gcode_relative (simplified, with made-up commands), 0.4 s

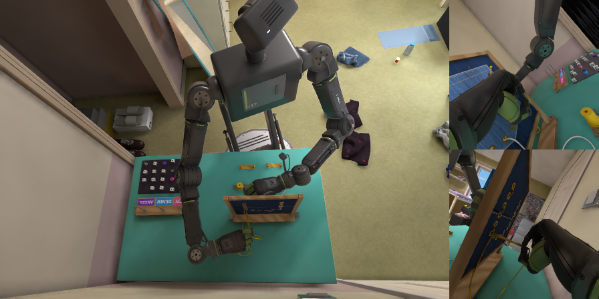R 506 -211 151, -11 75 -65, 14 66 74, 0, tips 17 38 106, 19 52 108, 6 45 63, -10 43 56, -22 42 51. L 372 -174 160, 5 -71 -70, 7 70 -71, 6, tips 17 -32 106, 18 -62 108, 7 -43 74, -10 -40 66, -21 -39 59. Base. Camera 636 -207 1206, -42 0 -91, 30 94 -14

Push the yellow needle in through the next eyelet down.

T1 G91 G1 X-24.7 Y10.2 Z0.1 A-0.4 B-0.5 C6.7 S0.0
T2 G91 G1 X0.0 Y0.0 Z0.0 A0.0 B0.0 C0.0 S5.4
